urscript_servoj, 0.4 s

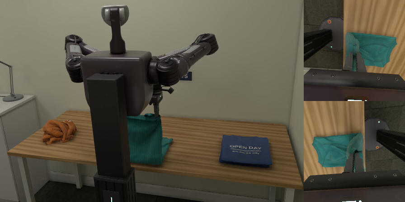R joints 111 33 -111 143 -71 3 107, 270 -108 301, 0 0 -100, -100 0 0, 3. L joints 111 34 -112 143 -71 3 106, 273 111 302, 0 0 -100, 100 -1 0, 8. Torso joints 852. Base. Camera -1242 -539 938, 90 27 -33, 27 -96 -5
servoj([1.9301, 0.5805, -1.9362, 2.4954, -1.2368, 0.0489, 1.8728]) # right
rq_move(248) # right
servoj([1.9440, 0.5915, -1.9478, 2.4931, -1.2311, 0.0545, 1.8419]) # left
rq_move(236) # left
set_torso([0.852])
set_base([0.000, 0.000, 0.0000])

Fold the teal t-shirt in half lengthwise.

servoj([1.9096, 0.5906, -1.9640, 2.3982, -1.2346, 0.0510, 1.7639]) # right
rq_move(254) # right
servoj([1.9213, 0.6082, -1.9749, 2.3948, -1.2238, 0.0557, 1.7333]) # left
rq_move(237) # left
